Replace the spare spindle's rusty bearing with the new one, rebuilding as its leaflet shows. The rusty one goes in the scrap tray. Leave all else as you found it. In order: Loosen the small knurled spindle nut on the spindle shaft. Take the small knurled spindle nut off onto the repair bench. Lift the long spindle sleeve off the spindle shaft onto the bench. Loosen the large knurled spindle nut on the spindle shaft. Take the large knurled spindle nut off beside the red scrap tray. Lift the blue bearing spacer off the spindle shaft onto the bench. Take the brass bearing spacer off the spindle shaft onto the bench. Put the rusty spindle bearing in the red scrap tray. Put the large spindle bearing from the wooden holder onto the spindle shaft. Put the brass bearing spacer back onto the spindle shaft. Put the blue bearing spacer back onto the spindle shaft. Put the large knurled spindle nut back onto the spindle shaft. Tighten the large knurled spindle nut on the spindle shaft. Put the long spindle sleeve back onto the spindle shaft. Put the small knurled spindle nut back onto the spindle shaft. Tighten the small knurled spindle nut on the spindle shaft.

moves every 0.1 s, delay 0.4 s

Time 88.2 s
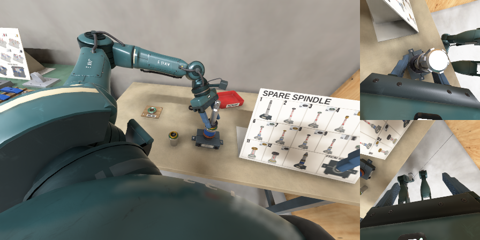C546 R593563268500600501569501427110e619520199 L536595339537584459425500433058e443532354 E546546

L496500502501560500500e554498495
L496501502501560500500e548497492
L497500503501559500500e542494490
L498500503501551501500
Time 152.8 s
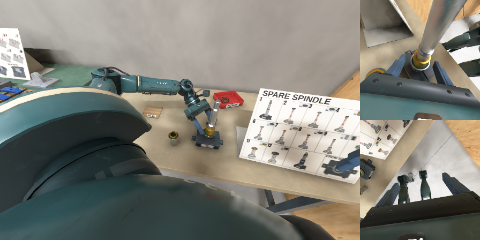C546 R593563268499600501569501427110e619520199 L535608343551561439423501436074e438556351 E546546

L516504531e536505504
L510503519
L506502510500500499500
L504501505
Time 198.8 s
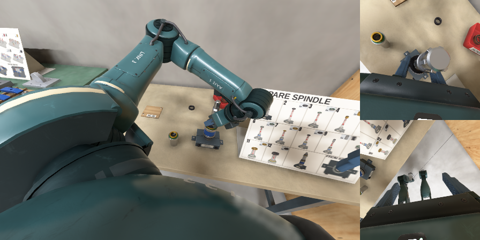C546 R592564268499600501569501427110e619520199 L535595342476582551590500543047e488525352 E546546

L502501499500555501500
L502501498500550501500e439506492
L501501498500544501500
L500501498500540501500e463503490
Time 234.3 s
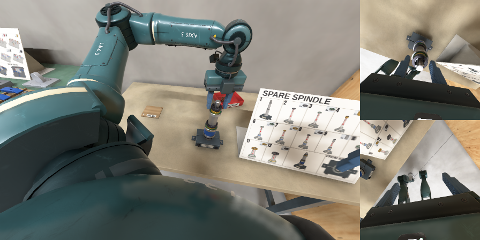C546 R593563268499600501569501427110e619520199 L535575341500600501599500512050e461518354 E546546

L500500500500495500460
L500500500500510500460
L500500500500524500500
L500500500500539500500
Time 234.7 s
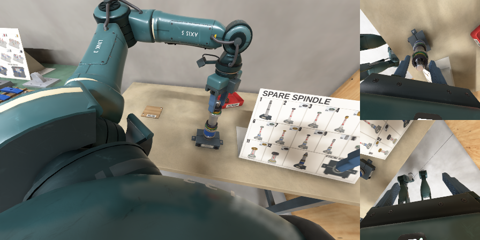C546 R592564268499600501569501427110e619520199 L535575341500600501575499566045e461516353 E546546

L500500500500551500500
L500500500500558500500e500504501
L500500500500559500500
L500500500500559500500
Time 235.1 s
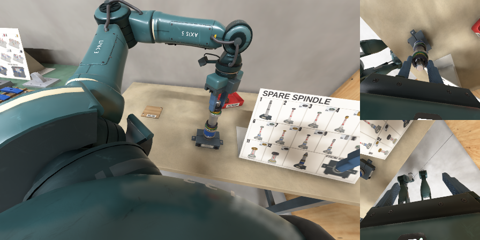C546 R592564268499600501569501427110e619520199 L535575341500600501587500549039e461517353 E546546

L500500500500558500500
L500500500500558500500e500504501
L500500500500558500500
L499500500500559500500
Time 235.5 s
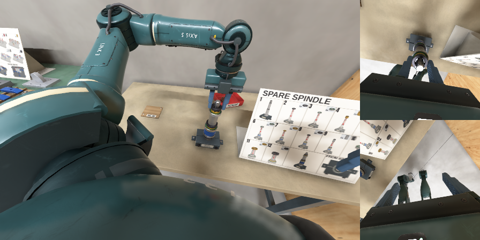C546 R593563268499600501569501427110e619520199 L535575341500600501595500469039e461519354 E546546

L499500500500559500500
L499500500501559500500e501504501
L499500500501559500500
L499500500501559501500
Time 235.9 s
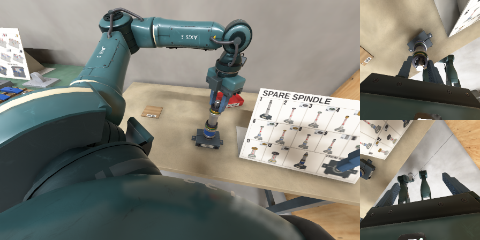C546 R593563268499600501569501427110e619520199 L535574340500600500540500408039e461521355 E546546

L499500501501559501500e502501500
L499500501501559500500
L500500501500558500500
L500500501500559500500
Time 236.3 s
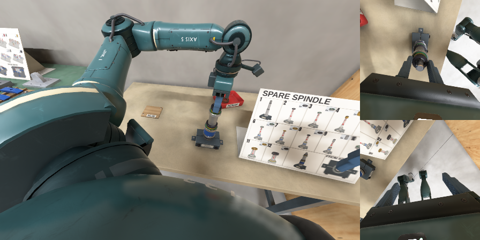C546 R592564268499600501569501427110e619520199 L535575340500600500457500410039e461524355 E546546

L500500501500559500500e500504501
L500500501500558500500
L500500501500559500500
L500500501501559500500e501501500
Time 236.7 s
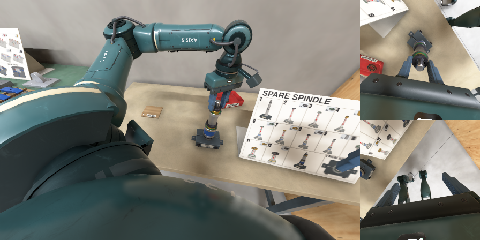C546 R593563268499600501569501427110e619520199 L535575340500600500404500473039e462525356 E546546

L500500501501556500500
L500500501500546500500
L500500501500533500500
L500500501500518500500
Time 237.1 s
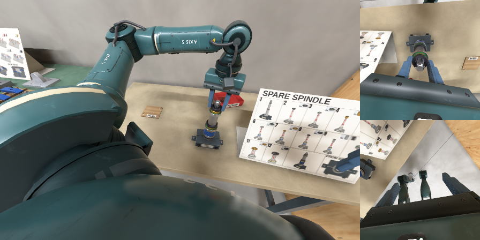C546 R593564268499600501569501427110e619520199 L535575340500600500416500555039e462528356 E546546

hold
hold
hold
L500500501500499500511
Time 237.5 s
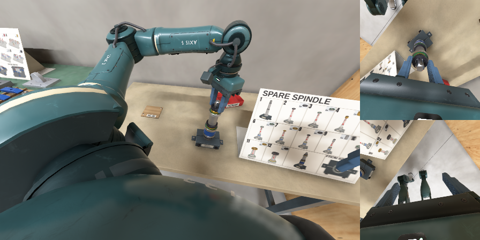C546 R593564268499600501569501427110e619520199 L535575340500600500461500592039e462529356 E546546

L500500501500497500500
L500500501500488500500
L500500499500477500500
L500500499500461500500
L500500499500449500500e500494499
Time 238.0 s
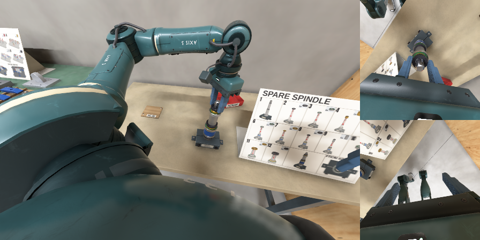C546 R593563268499600501569501427110e619520199 L535575340500600500463500593039e462529356 E546546

L500500500500443500500
L500500500500442500500
L500500500500442500500
L500500500500442500500e499495499
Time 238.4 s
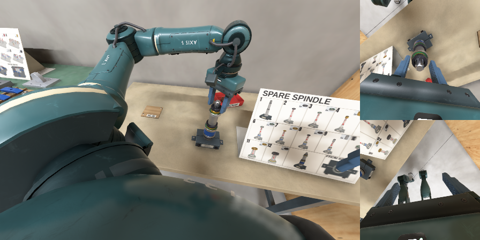C546 R593564268499600501569501427110e619520199 L535575341500600501435500576050e462529356 E546546

L500500500500442500500
L500500500500442499500
L500500500500441500500e499495499
L500500500500442500500
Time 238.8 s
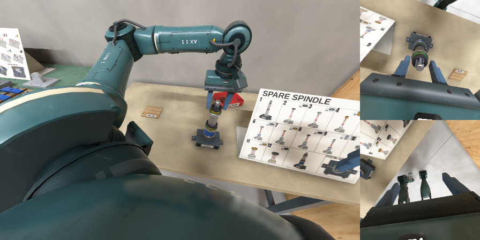C546 R592564268499600501569501427110e619520199 L535575340500600501400500503050e462527356 E546546

L501499500500442500500
L500500500500441500500e498495499
L500500500500441500500
L500500500500442500500
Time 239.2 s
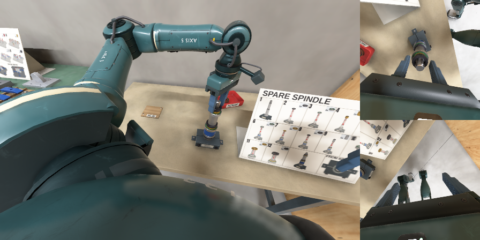C546 R593563268499600501569501427110e619520199 L535575341500600500432500427050e461525355 E546546

L500500500501442500500e500492498
L500500500501441500500
L500500499500442499500
L500500500500441499500
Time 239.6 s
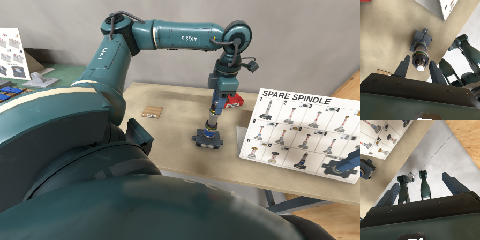C546 R593563268499600501569501427110e619520199 L535575341500600500510500401050e461523355 E546546

L500500501500441500500
L500500500500441500500e500493498
L500500500500442500500
L500500500500444500500
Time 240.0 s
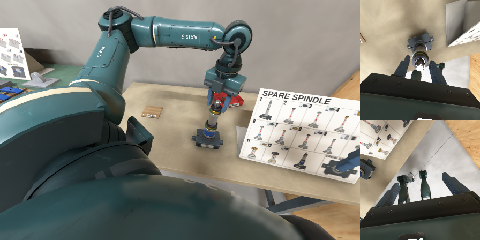C546 R593564268499600501569501427110e619520199 L535575340500600501581500441050e461520354 E546546

L500500500500454500500
L500500500500467500460e499494498
L500500500500482500460
L500499500500495500460
